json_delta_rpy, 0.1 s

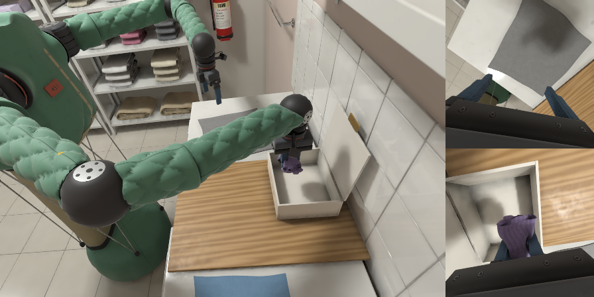R 930 -297 127, -1 0 -100, -100 -4 1, 27. L 690 76 185, 0 0 -100, 45 -89 0, 110. Camera 767 -846 750, -5 72 -69, 99 -4 -12

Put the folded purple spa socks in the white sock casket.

{"right": {"position": {"x": 7.9, "y": 1.5, "z": -13.2}, "rotation": {"roll": -0.1, "pitch": 0.2, "yaw": -0.9}}, "left": {"position": {"x": 0.0, "y": 0.2, "z": 0.0}}}
